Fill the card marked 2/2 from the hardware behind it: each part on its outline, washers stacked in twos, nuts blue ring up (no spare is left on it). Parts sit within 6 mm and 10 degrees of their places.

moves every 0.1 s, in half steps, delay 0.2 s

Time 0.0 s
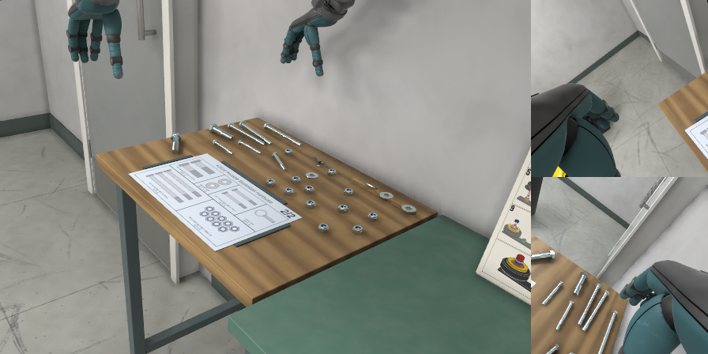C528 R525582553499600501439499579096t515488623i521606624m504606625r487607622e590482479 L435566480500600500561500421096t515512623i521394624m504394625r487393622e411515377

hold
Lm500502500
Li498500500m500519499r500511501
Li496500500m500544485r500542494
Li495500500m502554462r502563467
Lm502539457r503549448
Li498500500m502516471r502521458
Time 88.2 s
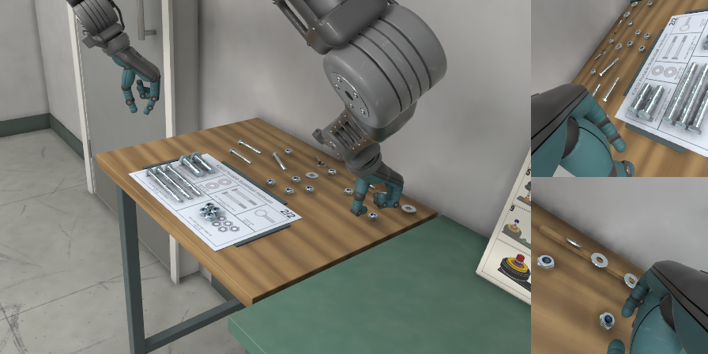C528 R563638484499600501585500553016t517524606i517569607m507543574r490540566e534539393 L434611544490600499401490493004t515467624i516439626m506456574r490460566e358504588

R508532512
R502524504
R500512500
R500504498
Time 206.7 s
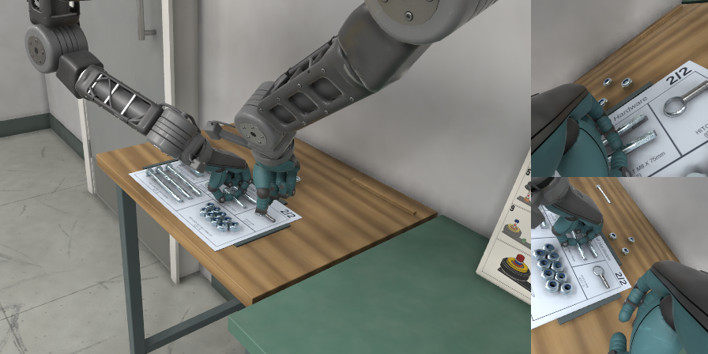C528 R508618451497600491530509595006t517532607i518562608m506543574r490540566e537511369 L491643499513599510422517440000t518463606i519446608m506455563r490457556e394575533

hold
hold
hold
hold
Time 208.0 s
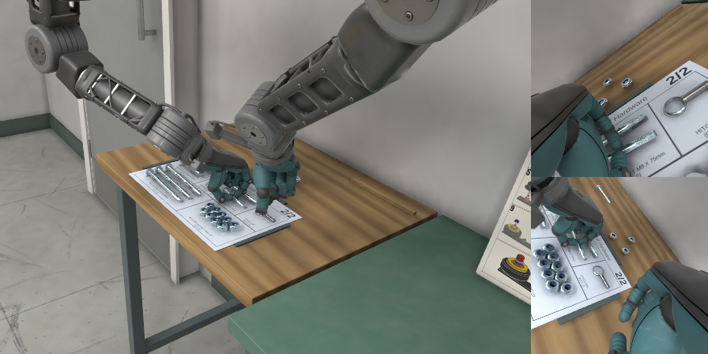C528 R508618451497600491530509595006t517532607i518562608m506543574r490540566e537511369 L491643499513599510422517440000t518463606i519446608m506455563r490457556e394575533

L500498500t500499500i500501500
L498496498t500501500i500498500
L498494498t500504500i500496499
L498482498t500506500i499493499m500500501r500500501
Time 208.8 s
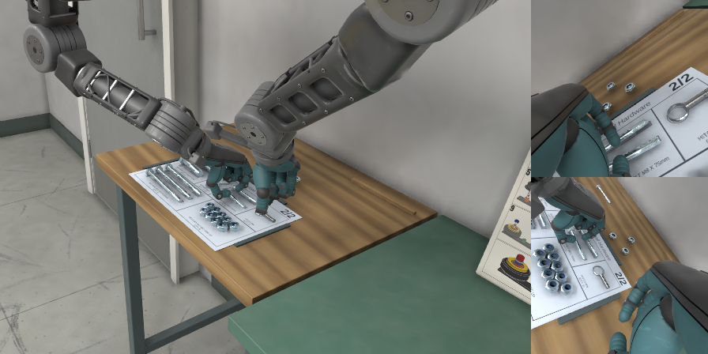C528 R508618450497600491530509595006t517532607i518562608m506543574r490540566e537511369 L490635500513599509421516441006t518468607i518438608m506456567r490459560e392574536

L433468555496520508500m500501504e440462585
L423480563496522510500i500501500m500501503r500500502e438448595
L423484563496524510500e438438593
L423484563496522510500m500500502e442428589
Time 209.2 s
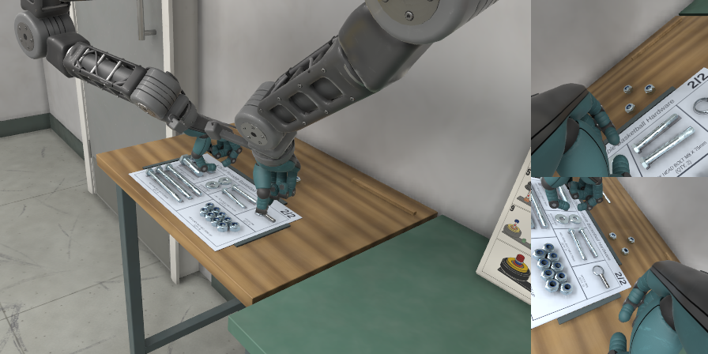C528 R508618451497600491530509595006t517532607i518562608m506543574r490540566e536511369 L478627509509599506413511451006t518468606i518438608m506456572r490460565e379566553

L423484563496522510500e446418587
L423484563496522510500e452406583
L423486561496522510500
L423486561496522510500
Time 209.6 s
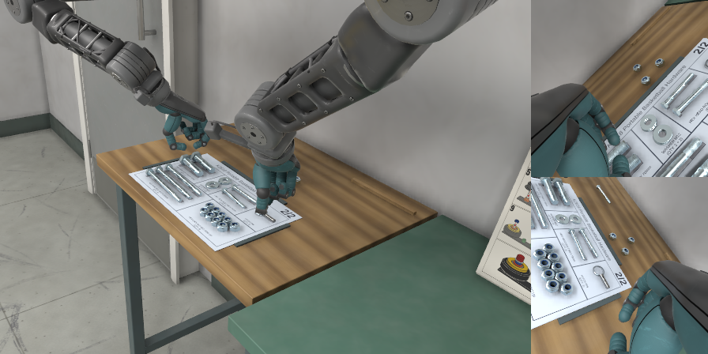C528 R508619451497600491530509595006t517532607i518562608m506543574r490540566e536511369 L461624522502600502406503467005t518468606i518438608m507457574r490460566e367548572

L423486561496522510500
L425486559496522510500
L433488555496520508500
L449490541496516506500
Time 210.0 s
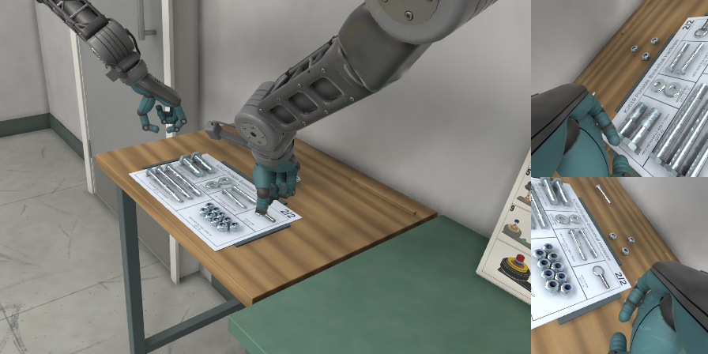C528 R508619451497600491530509595006t517532607i518562608m506543574r490540566e537511369 L444621536495600500402495483005t518468606i518438608m507457574r490460566e360524585

L464494527498510506500
L482498514
hold
L500500500500500500500
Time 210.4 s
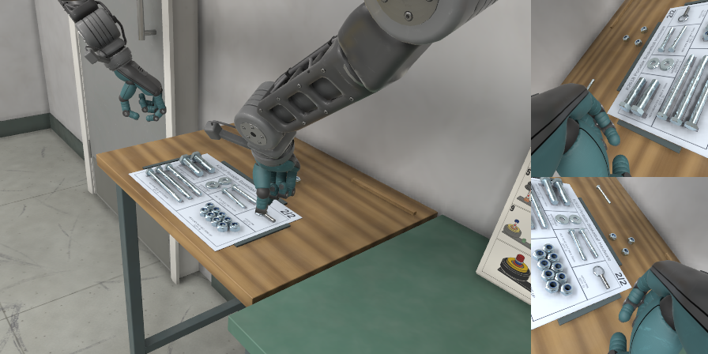C528 R508619451497600491530509595006t517532607i518562608m506543574r490540566e537511369 L433619544490599499401490493005t518468606i518438608m507457574r490460566e359511589

hold
hold
hold
hold
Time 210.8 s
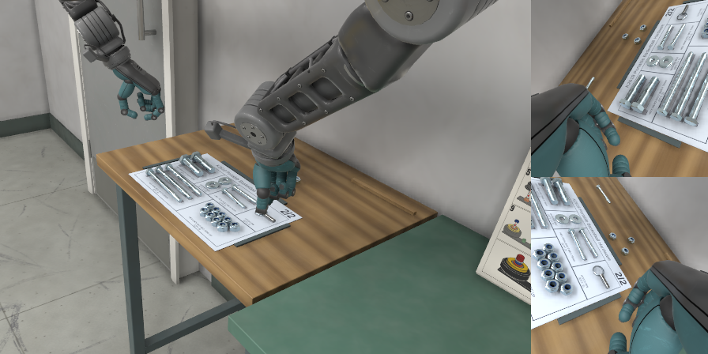C528 R508618451497600491530509595006t517532607i518562608m506543574r490540566e537511369 L433619544490599499401490493005t518468606i518438608m507457574r490460566e358511589

hold
hold
hold
hold
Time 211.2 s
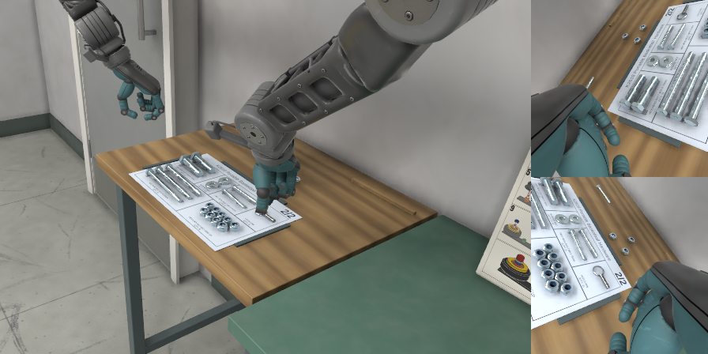C528 R508618451497600491530509595006t517532607i518562608m506543574r490540566e537511369 L433619544490599499401490493005t518468606i518438608m507457574r490460566e358511589

done
